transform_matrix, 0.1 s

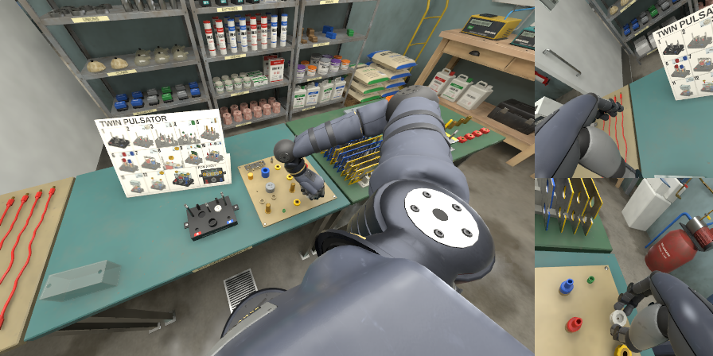R 306 -412 41, 0 -2 -100, -88 -48 1, 18, tips 15 29 125, 24 62 126, 6 62 125, -10 40 61, -21 40 55. L 573 264 348, 0 0 -100, -100 0 0, 96, tips 15 12 123, 21 -106 124, 4 -106 125, -13 -107 122, -28 -104 102. Base. Head -39 51. Camera 109 -48 606, 49 -39 -78, -63 -78 0
right matrix: 0.481 -0.877 -0.005 0.306 -0.877 -0.481 -0.016 -0.412 0.012 0.012 -1.000 0.041; gripper: 0.018; thumb: 0.015 0.029 0.125; index: 0.024 0.062 0.126; middle: 0.006 0.062 0.125; ring: -0.010 0.040 0.061; little: -0.021 0.040 0.055
left matrix: 0.000 -1.000 0.000 0.573 -1.000 0.000 0.000 0.264 0.000 0.000 -1.000 0.348; gripper: 0.096; thumb: 0.015 0.012 0.123; index: 0.021 -0.106 0.124; middle: 0.004 -0.106 0.125; ring: -0.013 -0.107 0.122; little: -0.028 -0.104 0.102
base: 0.000 0.000 0.000
head: -0.678 0.890

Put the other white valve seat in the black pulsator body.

right matrix: 0.482 -0.876 -0.007 0.319 -0.876 -0.482 -0.016 -0.363 0.011 0.014 -1.000 0.054; gripper: 0.003; thumb: 0.016 0.040 0.122; index: 0.023 0.056 0.124; middle: 0.006 0.059 0.123; ring: -0.010 0.040 0.060; little: -0.021 0.040 0.053
left matrix: 0.000 -1.000 0.000 0.574 -1.000 0.000 0.000 0.265 0.000 0.000 -1.000 0.348
head: -0.675 0.889
